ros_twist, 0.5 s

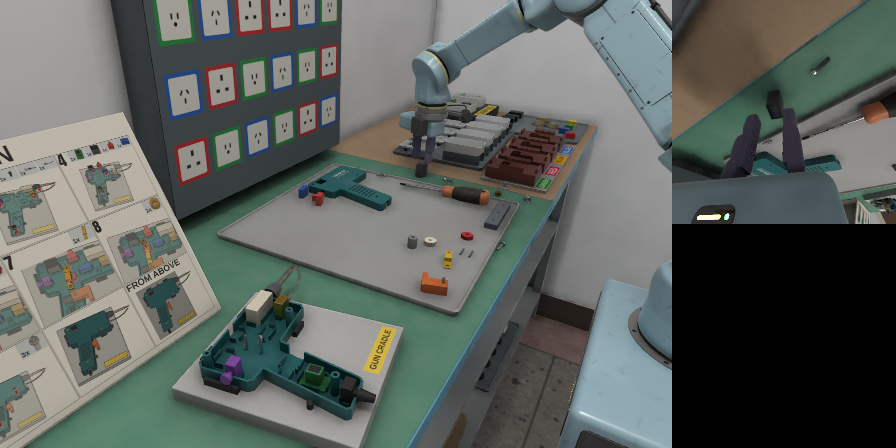R 586 -303 50, 0 0 -100, -93 37 0, 27. Base. Camera 200 674 414, 48 -75 -46, -84 -55 1

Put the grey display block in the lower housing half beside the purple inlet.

twist: {linear: {x: 0.006, y: -0.003, z: -0.038}, angular: {x: -0.01, y: 0.00, z: 0.01}}
gripper: {position: 0.027}
cmd_vel: {linear: {x: 0.000, y: 0.000}, angular: {z: 0.000}}
